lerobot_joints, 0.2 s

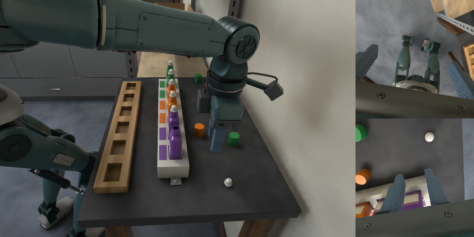R joints 78 123 -92 92 -83 78 -157, 138 -669 106, 0 1 -100, -82 -58 0, 33. L joints 151 25 -120 87 -37 97 -130, 398 124 439, 0 0 -100, 0 -100 0, 110. Torso joints 372. Base. Camera -197 -791 420, 67 44 -60, 56 -83 3
{"right_j1.pos": 78.2, "right_j2.pos": 123.3, "right_j3.pos": -92.4, "right_j4.pos": 92.2, "right_j5.pos": -83.5, "right_j6.pos": 77.9, "right_j7.pos": -157.2, "right_grip.pos": 30, "left_j1.pos": 151.0, "left_j2.pos": 24.8, "left_j3.pos": -119.8, "left_j4.pos": 86.5, "left_j5.pos": -37.4, "left_j6.pos": 97.1, "left_j7.pos": -129.8, "left_grip.pos": 100, "t1.pos": 371.6, "forward.pos": 0.0, "left.pos": 0.0, "turn_left.pos": 0.0}

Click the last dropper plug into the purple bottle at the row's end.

{"right_j1.pos": 79.2, "right_j2.pos": 119.3, "right_j3.pos": -97.8, "right_j4.pos": 82.2, "right_j5.pos": -82.1, "right_j6.pos": 73.7, "right_j7.pos": -163.4, "right_grip.pos": 30, "left_j1.pos": 150.9, "left_j2.pos": 24.7, "left_j3.pos": -119.8, "left_j4.pos": 86.5, "left_j5.pos": -37.4, "left_j6.pos": 97.1, "left_j7.pos": -129.8, "left_grip.pos": 100, "t1.pos": 371.6, "forward.pos": 0.0, "left.pos": 0.0, "turn_left.pos": 0.0}
